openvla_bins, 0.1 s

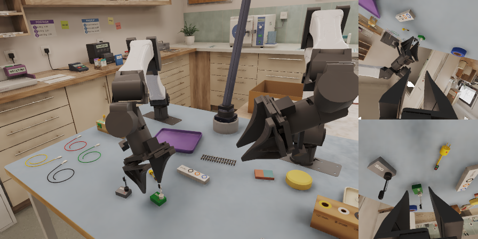R -74 166 605, 40 92 5, 69 -34 64, 48. L 140 67 505, -90 36 22, 7 65 -76, 36. Camera 424, -6 -91 -40

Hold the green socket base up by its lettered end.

129 132 127 127 128 128 163 128 128 128 128 128 128 122
